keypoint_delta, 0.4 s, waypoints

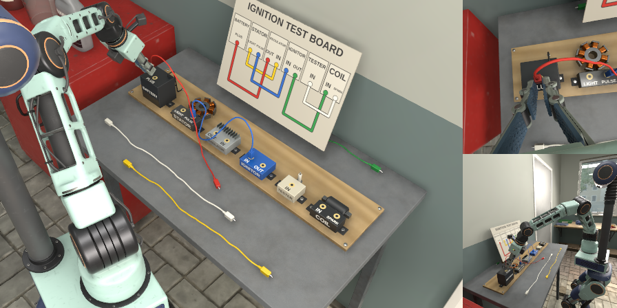R -247 970 1236, 29 87 40, 81 0 -59, 12. Base. Camera 1123, 0 74 68, 100 0 0

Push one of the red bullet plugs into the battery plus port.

R502517504509500493491500507
